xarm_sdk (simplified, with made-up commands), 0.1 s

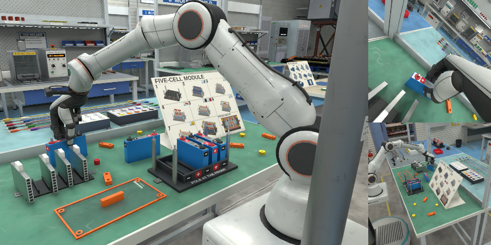R 780 326 82, 0 0 -100, 97 25 0, 19, tips 21 47 176, 33 87 178, 10 88 177, -14 58 84, -30 58 76. Base. Camera -211 521 438, 77 -56 -30, -58 -81 1
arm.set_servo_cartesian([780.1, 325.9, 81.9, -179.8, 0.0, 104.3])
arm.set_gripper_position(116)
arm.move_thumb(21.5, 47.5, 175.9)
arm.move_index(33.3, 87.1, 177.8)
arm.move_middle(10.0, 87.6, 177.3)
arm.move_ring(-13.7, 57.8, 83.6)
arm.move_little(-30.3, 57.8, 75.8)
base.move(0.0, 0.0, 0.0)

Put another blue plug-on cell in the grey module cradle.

arm.set_servo_cartesian([780.0, 325.8, 96.8, -179.8, 0.0, 104.3])
arm.set_gripper_position(25)
arm.move_thumb(26.5, 85.5, 159.9)
arm.move_index(30.2, 67.3, 170.7)
arm.move_middle(8.3, 68.5, 168.3)
arm.move_ring(-14.7, 58.7, 80.9)
arm.move_little(-30.2, 58.4, 73.9)
base.move(0.0, -0.1, 0.0)
